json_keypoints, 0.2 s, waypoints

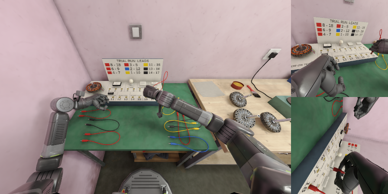R 582 -38 994, 83 -20 -52, 23 97 0, 1, tips 18 34 106, 19 56 108, 7 45 63, -10 43 56, -22 42 51. L 463 231 991, 2 -67 -74, -100 -3 0, 11, tips 18 -28 106, 18 -66 108, 6 -43 74, -10 -40 66, -21 -39 60. Base. Head 0 45. Camera 75 1 1457, 70 0 -71, 0 -100 0
{"right": {"points": [482.7, -13.8, 1056.7, 580.1, -47.9, 994.4, 584.9, -27.6, 994.5], "thumb": [18.4, 34.2, 106.2], "index": [18.6, 55.5, 107.8], "middle": [6.6, 44.6, 62.8], "ring": [-9.9, 42.7, 56.4], "little": [-21.9, 41.7, 50.8]}, "left": {"points": [461.1, 311.7, 1079.7, 448.0, 230.7, 990.8, 479.0, 231.8, 990.7], "thumb": [17.5, -28.5, 106.3], "index": [17.9, -65.6, 107.7], "middle": [6.1, -43.4, 74.0], "ring": [-9.9, -39.7, 65.8], "little": [-21.1, -39.0, 59.6]}, "base": [0.0, 0.0, 0.000], "head": [-0.001, 0.784]}

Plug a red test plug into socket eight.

{"right": {"points": [538.0, -1.9, 1057.3, 633.0, -47.1, 998.7, 639.8, -28.3, 998.7], "thumb": [19.4, 43.2, 102.2], "index": [20.6, 46.5, 102.8], "middle": [6.6, 44.7, 62.7], "ring": [-10.5, 42.4, 56.0], "little": [-21.2, 40.9, 51.6]}, "left": {"points": [460.9, 311.7, 1079.6, 447.7, 230.6, 990.9, 478.7, 231.7, 990.7], "thumb": [17.6, -28.3, 106.4], "index": [17.9, -65.7, 107.7], "middle": [6.0, -43.8, 74.4], "ring": [-9.9, -39.6, 65.7], "little": [-21.4, -39.0, 60.0]}, "head": [-0.002, 0.784]}
